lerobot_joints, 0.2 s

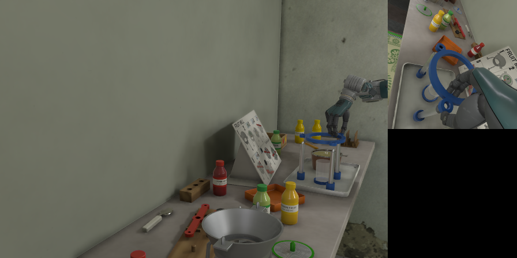R joints 73 27 -76 116 63 -69 27, 446 103 202, -1 0 -100, 50 86 -1, 33, tips 16 23 124, 24 71 126, 7 72 125, -10 43 56, -22 42 51. Torso joints 731. Base. Camera 217 1755 540, 48 -86 -20, -88 -48 -1
{"j1.pos": 73.0, "j2.pos": 27.4, "j3.pos": -76.0, "j4.pos": 115.6, "j5.pos": 62.8, "j6.pos": -68.5, "j7.pos": 26.8, "grip.pos": 35, "thumb_x.pos": 15.8, "thumb_y.pos": 22.8, "thumb_z.pos": 124.1, "index_x.pos": 24.2, "index_y.pos": 70.9, "index_z.pos": 125.5, "middle_x.pos": 6.7, "middle_y.pos": 71.5, "middle_z.pos": 125.3, "ring_x.pos": -10.4, "ring_y.pos": 42.9, "ring_z.pos": 55.7, "little_x.pos": -22.0, "little_y.pos": 41.7, "little_z.pos": 50.5, "t1.pos": 731.2, "forward.pos": 0.0, "left.pos": 0.0, "turn_left.pos": 0.0}

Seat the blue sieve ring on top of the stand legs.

{"j1.pos": 72.7, "j2.pos": 27.5, "j3.pos": -76.1, "j4.pos": 115.3, "j5.pos": 62.9, "j6.pos": -68.1, "j7.pos": 26.2, "grip.pos": 20, "thumb_x.pos": 17.4, "thumb_y.pos": 38.8, "thumb_z.pos": 120.2, "index_x.pos": 23.4, "index_y.pos": 63.0, "index_z.pos": 124.0, "middle_x.pos": 6.0, "middle_y.pos": 62.9, "middle_z.pos": 122.1, "ring_x.pos": -10.2, "ring_y.pos": 42.4, "ring_z.pos": 56.0, "little_x.pos": -21.6, "little_y.pos": 41.7, "little_z.pos": 50.5, "t1.pos": 731.2, "forward.pos": 0.0, "left.pos": 0.1, "turn_left.pos": 0.0}
